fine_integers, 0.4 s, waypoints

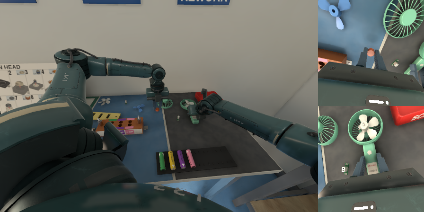R 554 213 21, 40 42 -82, 73 -69 0, 33. L 427 376 52, 0 1 -100, 76 -65 -1, 21. Base. Head 42 39. Camera 91 57 442, 57 52 -63, 67 -74 0
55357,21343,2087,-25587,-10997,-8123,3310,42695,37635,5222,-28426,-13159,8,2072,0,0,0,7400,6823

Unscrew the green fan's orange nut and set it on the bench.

55260,21384,1464,-25732,-10985,-7896,59,42520,37697,1592,-28671,-12563,26,3572,-2,-8,-1,7393,6820
